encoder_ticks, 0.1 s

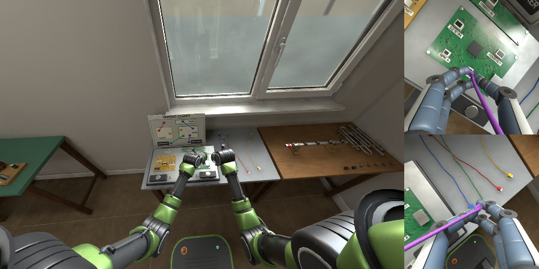R joints -12 2 108 4 -76 120, 554 -187 900, 27 -45 -85, -50 -82 28, 0, tips 0 3 139, 12 17 150, -12 -2 142. L joints -26 11 86 13 -51 139, 593 -18 841, 30 9 -95, 54 -84 8, 0, tips 0 7 143, 12 -11 147, -12 3 142. Torso joints 664. Base. Camera 113 -6 1668, 67 -5 -74, -7 -100 0
1915,2066,3276,2095,1186,3410,0,0,3,139,12,17,150,-12,-2,142,1750,2173,3025,2191,1472,3630,0,0,7,143,12,-11,147,-12,3,142,664,0,0,2048

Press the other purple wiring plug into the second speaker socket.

1972,2065,3275,2197,1165,3351,0,0,20,128,12,-18,132,-12,-14,134,1747,2180,3059,2186,1428,3626,0,0,-16,129,12,16,131,-12,14,134,664,0,0,2048
